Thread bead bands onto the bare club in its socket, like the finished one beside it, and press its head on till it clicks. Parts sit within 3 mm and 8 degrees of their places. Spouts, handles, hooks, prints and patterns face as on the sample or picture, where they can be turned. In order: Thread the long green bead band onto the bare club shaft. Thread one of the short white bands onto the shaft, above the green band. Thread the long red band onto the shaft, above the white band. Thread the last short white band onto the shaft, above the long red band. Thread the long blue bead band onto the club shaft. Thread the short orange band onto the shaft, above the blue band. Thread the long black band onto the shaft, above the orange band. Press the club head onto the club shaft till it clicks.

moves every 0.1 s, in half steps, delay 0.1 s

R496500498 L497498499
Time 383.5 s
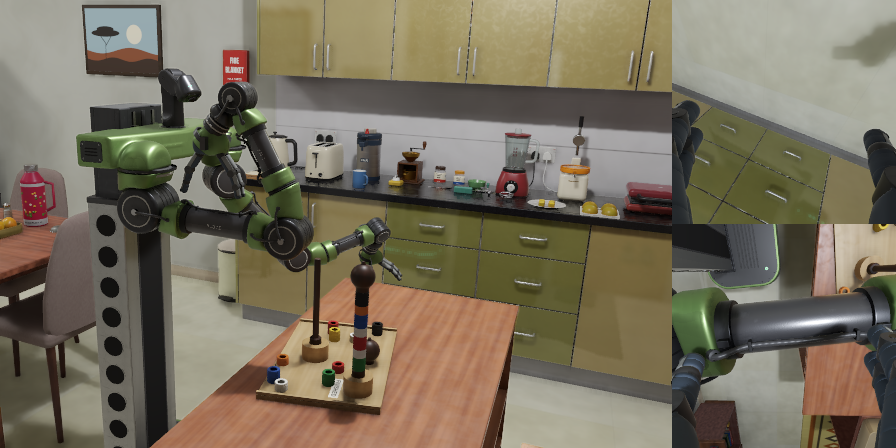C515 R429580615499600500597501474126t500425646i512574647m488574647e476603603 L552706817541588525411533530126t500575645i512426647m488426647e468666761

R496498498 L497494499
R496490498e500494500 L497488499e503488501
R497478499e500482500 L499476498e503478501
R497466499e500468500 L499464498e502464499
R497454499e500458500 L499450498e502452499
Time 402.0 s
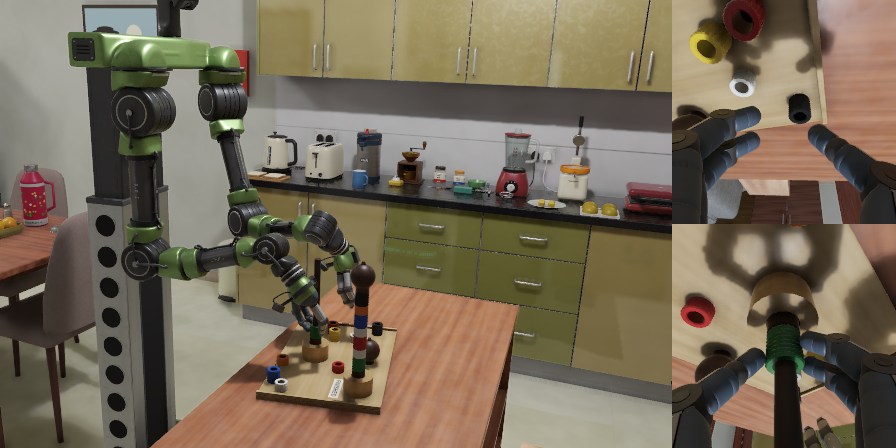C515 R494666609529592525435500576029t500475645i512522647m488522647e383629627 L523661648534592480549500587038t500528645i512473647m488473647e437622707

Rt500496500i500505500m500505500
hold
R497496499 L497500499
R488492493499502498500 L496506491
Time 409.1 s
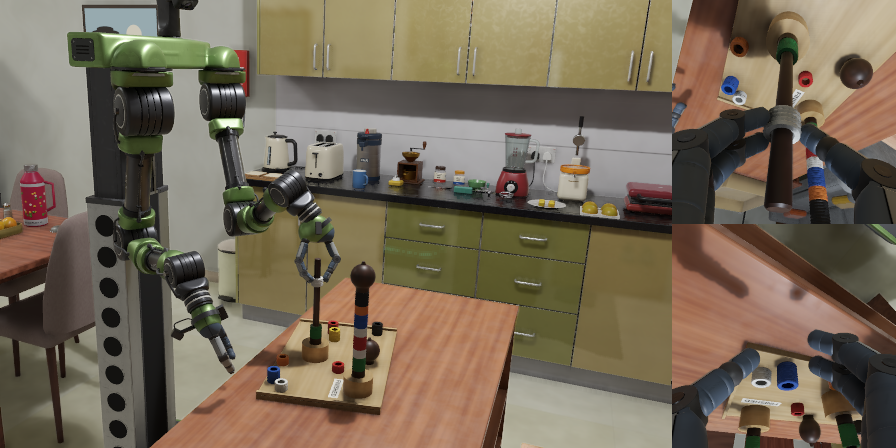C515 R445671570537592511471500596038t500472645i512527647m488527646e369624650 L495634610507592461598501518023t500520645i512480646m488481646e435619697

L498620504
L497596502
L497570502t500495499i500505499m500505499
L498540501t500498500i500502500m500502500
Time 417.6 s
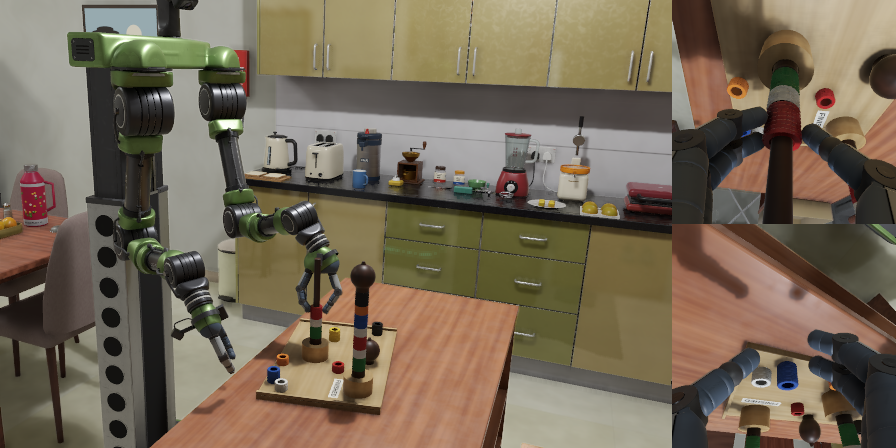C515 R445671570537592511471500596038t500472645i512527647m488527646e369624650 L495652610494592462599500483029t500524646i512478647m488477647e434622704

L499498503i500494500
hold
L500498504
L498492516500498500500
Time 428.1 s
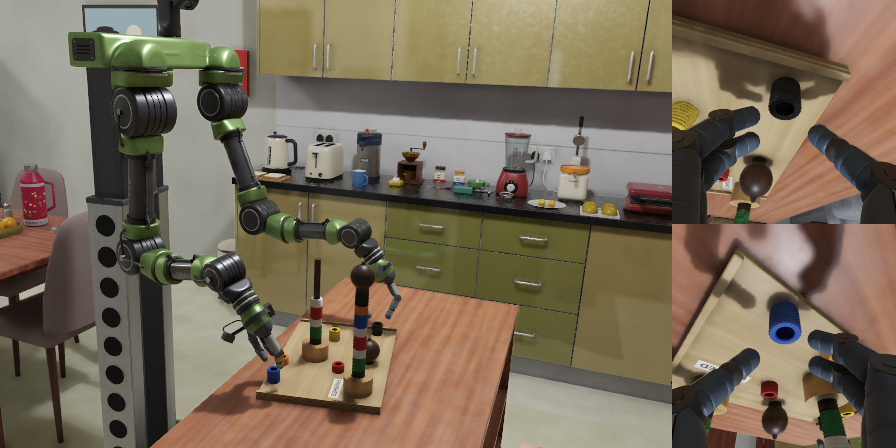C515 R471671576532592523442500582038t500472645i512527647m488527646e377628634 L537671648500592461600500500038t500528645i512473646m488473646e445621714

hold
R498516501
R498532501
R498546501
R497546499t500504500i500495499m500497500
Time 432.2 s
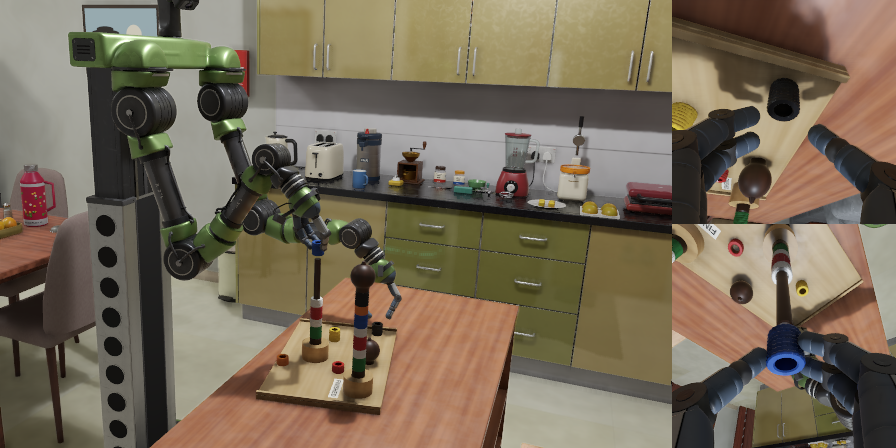C515 R494611609530592526435500576022t500480645i512520646m488519646e411625621 L537671648500592461600500501038t500528645i512473646m488473646e445621714

R498568501
R498590501
R498610501
R497614502
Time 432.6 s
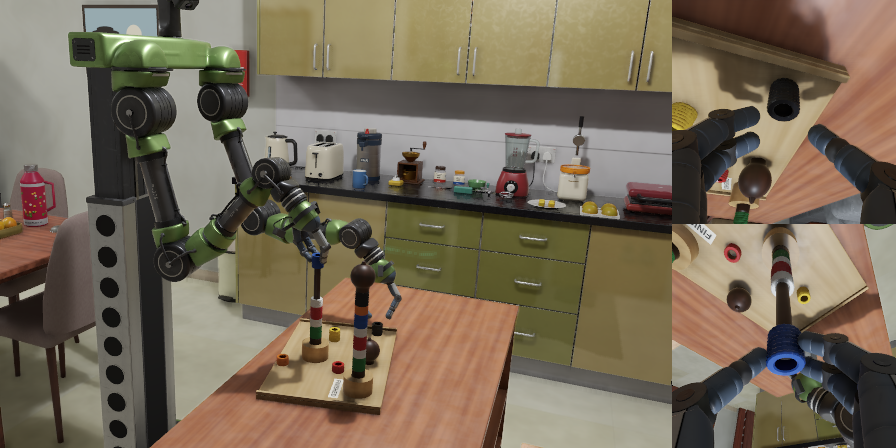C515 R494620609530592526435500576022t500480645i512520646m488519646e404627622 L537671648500592461600500501038t500528645i512473646m488473646e445621714

R497598502
R497574502t500505499m500495499
R498544501t500502500i500499500m500498500
Rt500499500i500501500m500501500
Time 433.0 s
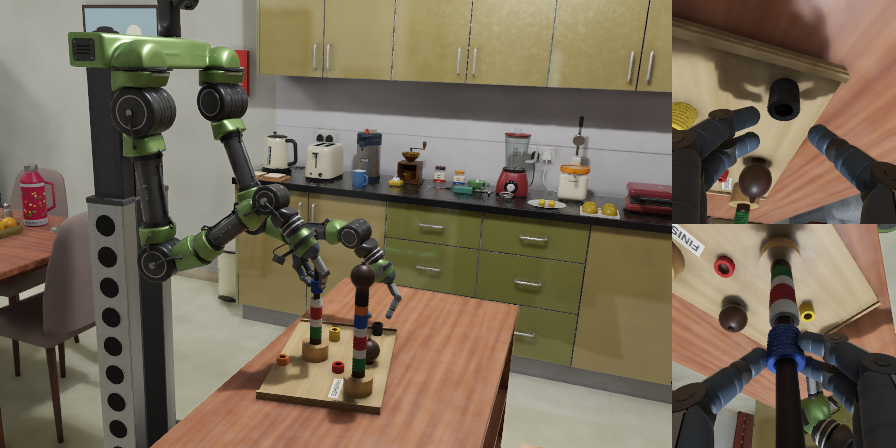C515 R494636609530592526435500576023t500480645i512520646m488519646e394628625 L537671648500592461600500501038t500528645i512473646m488473646e445621714

R498508501t500498500i500502500m500502500
Rt500497500i500504500m500503500
Rt500496500i500505500m500504500
Rt500493500i500507500m500508500
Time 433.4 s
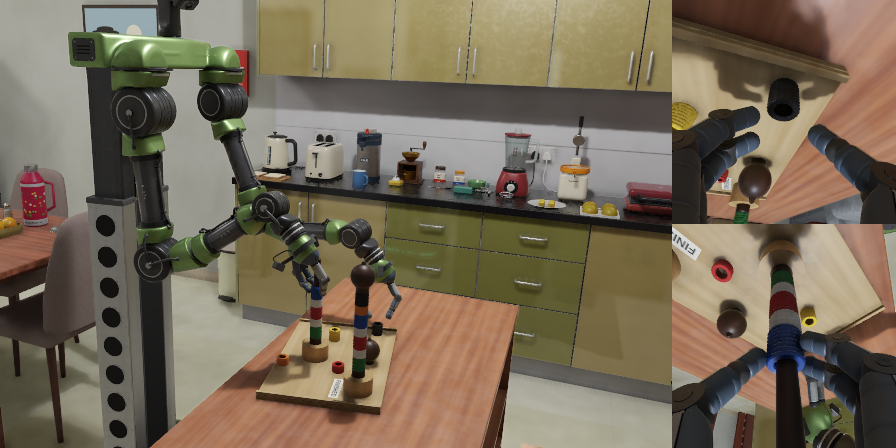C515 R494639609530592526435500576027t500477646i512522646m488521647e392629625 L537671648500592461600500501038t500528645i512473646m488473646e445621714

Rt500494500
hold
R497498499
R490496495
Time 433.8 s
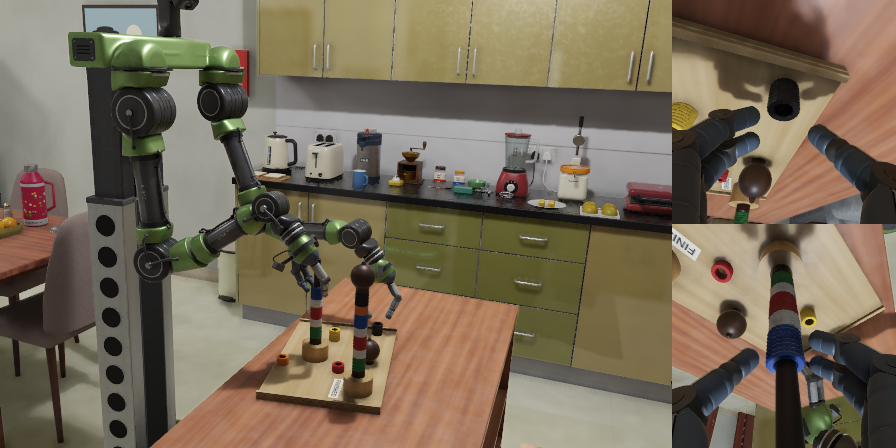C515 R494639609530592526435500576041t500471646i512528646m488528647e392629625 L537671648500592461600500501038t500528645i512473646m488473646e445621714

R481496489i500501500
R470508484500498500500
R464528481
R457558478500496500500
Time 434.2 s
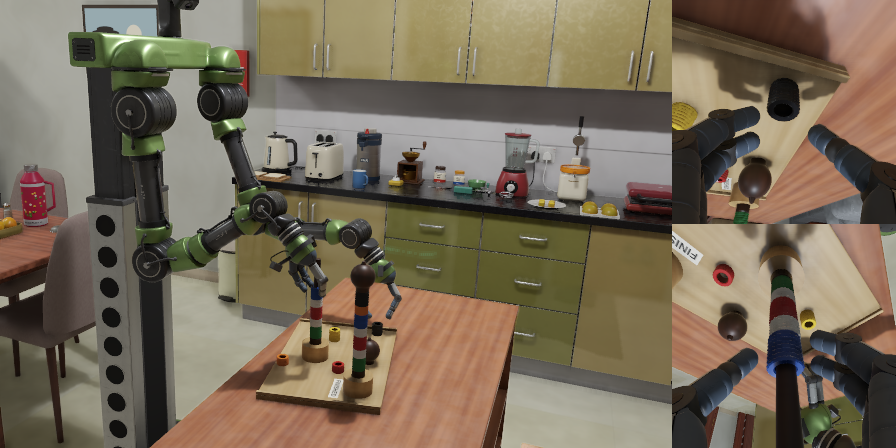C515 R492639607530592526435500576042t500470646i512529646m488529647e390629625 L537671648500592461600500501038t500528645i512473646m488473646e445621714

R453586478500494500500t500501500m500499500
R446606475500492500500t500504499i500498500m500497499
R442614473498492501500t500501500m500498500
R439612468498492501500t500503499i500498500m500497499
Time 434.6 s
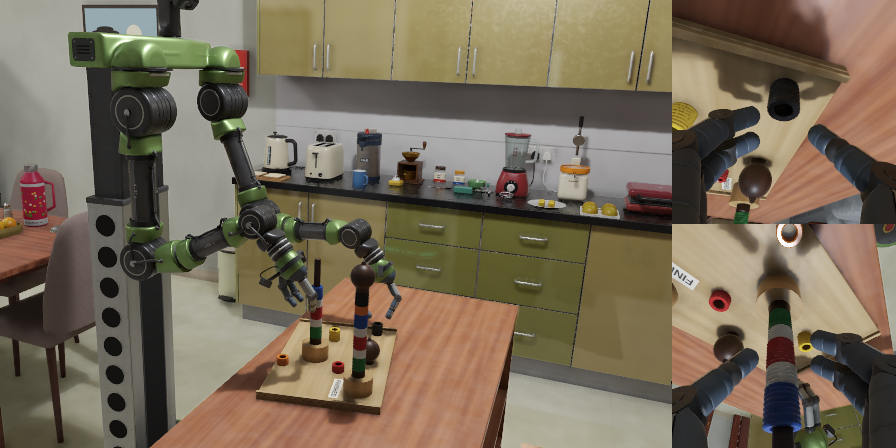C515 R487648604529592527433500574041t500471646i512529646m488529647e381629628 L537671648500592461600500501038t500528645i512473646m488473646e445621714

R439604468497492499500t500499500m500500501
R450584475m500501500
R465562482499496498500m500501500
R480538491
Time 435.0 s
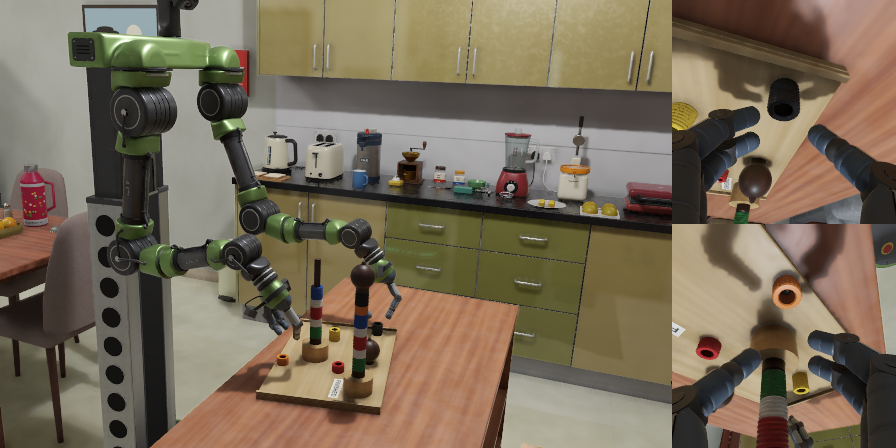C515 R477666599527592528429500571038t500472645i512527646m488527647e372628633 L537671648500592461600500501038t500528645i512473646m488473646e445621714

hold
hold
hold
hold
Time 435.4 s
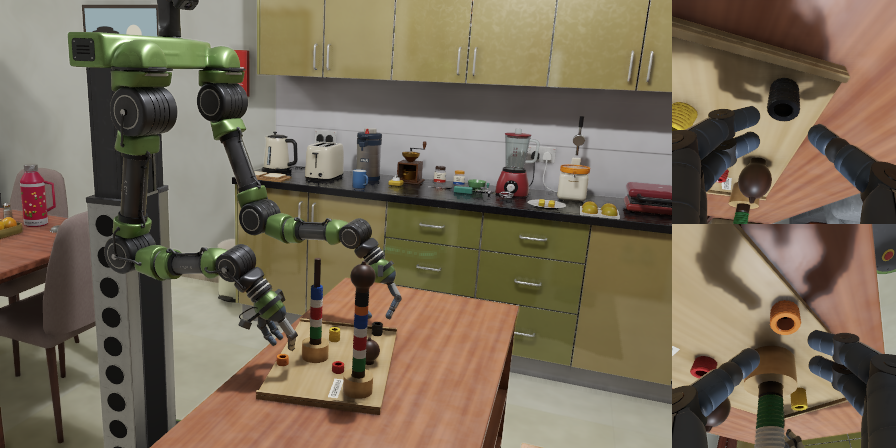C515 R475671598528592528429500570039t500472645i512527646m488527646e370627635 L537671648500592461600500501038t500528645i512473646m488473646e445621714

hold
R498506501
R497518499
R496534500
R496546500
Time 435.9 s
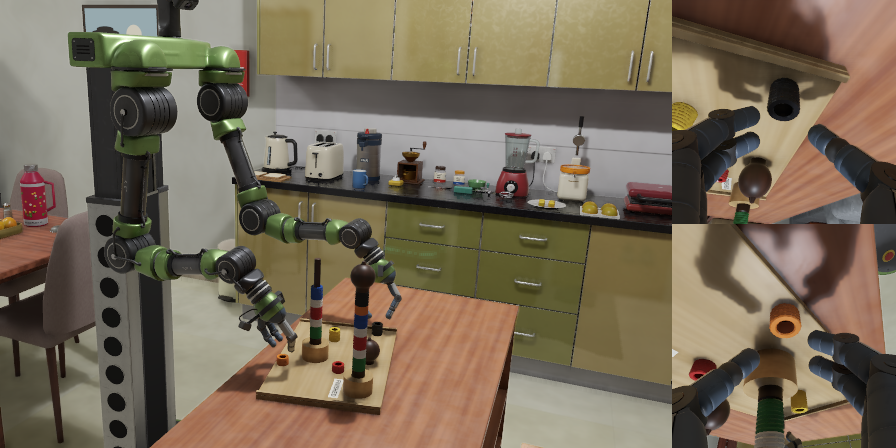C515 R474672598528592528429500570039t500472645i512527646m488527646e370627635 L537671648500592461600500501038t500528645i512473646m488473646e445621714

R497548502
R498540501t500504500i500497500m500496500
R498526501500500500500t500508500i500493500m500493500
R498514501t500503500i500498500m500498500
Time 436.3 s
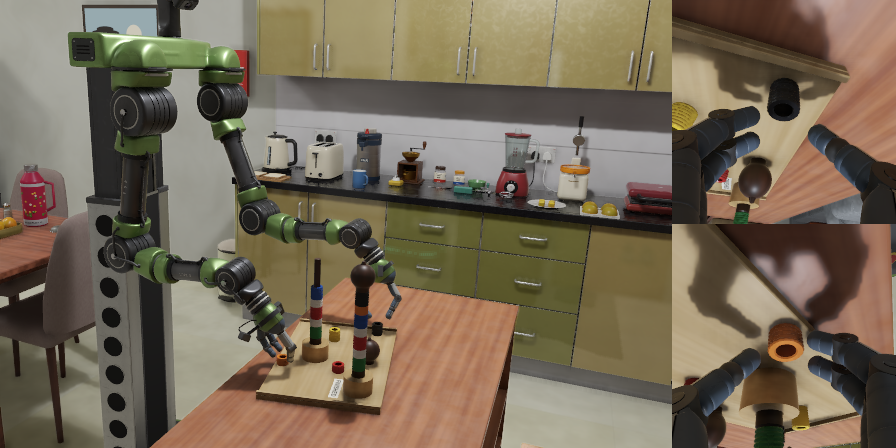C515 R474680598527592528429500570035t500474645i512526646m488526646e370627635 L537671648500592461600500501038t500528645i512473646m488473646e445621714

Rt500502500i500498500m500498500
Rt500504500i500496500m500495500
Rm500495500
R498496501t500504500i500496500m500495500
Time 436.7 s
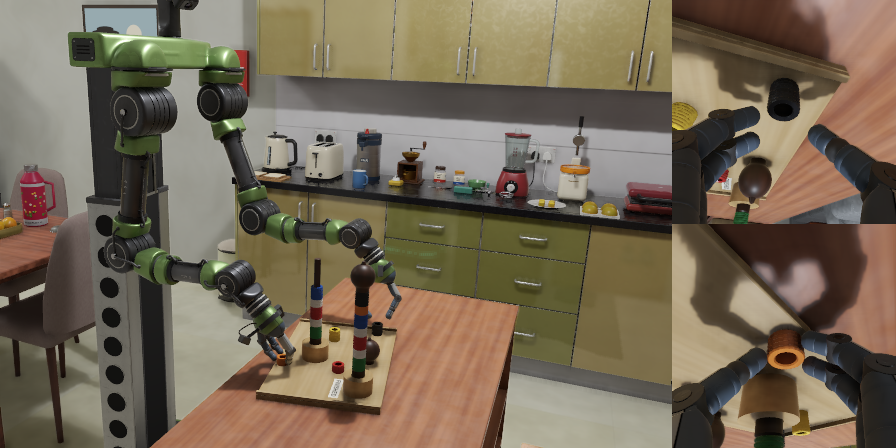C515 R474681598527592528429500570025t500479645i512521646m488521647e370627635 L537671648500592461600500501038t500528645i512473646m488473646e445621714

R501484502t500501500i500499500m500499500
R501466502t500505498i500498499m500497498
R508434505t500508497i500495498m500494498
R513404508
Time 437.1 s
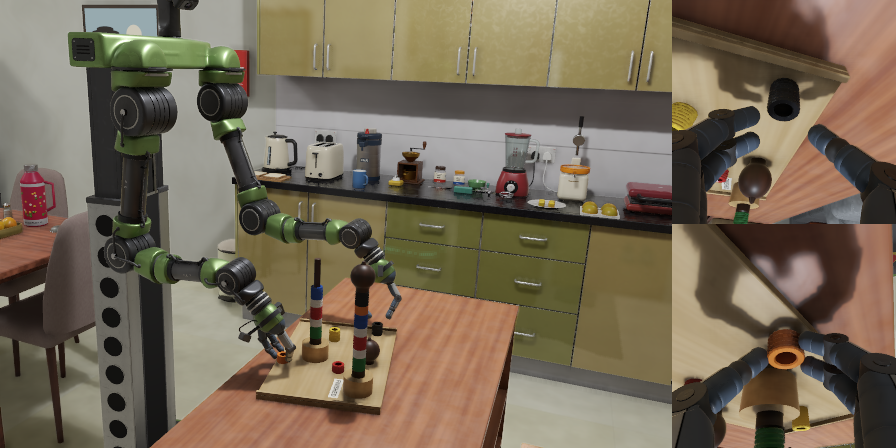C515 R474678598527592528429500570023t500480645i512520646m488520646e370627635 L537671648500592461600500501038t500528645i512473646m488473646e445621714

R518378512t500508497i500494498m500493498
R520364513t500505499i500496499m500495499
R521356515
R520354513m500494499
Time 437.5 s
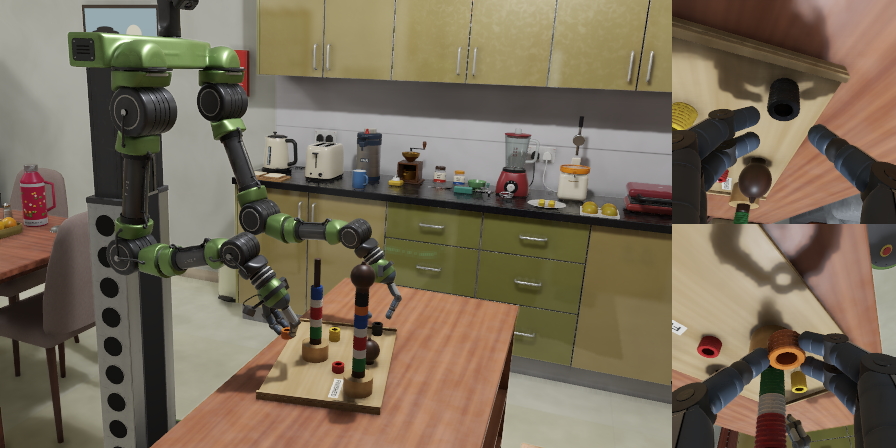C515 R477661599528592528429500570023t500480645i512520646m488520647e372628633 L537671648500592461600500501038t500528645i512473646m488473646e445621714

R518354512t500506498i500495499m500494498
R518354512t500507498m500493498
R518354512t500506498m500494498
R519354514i500496499m500495498
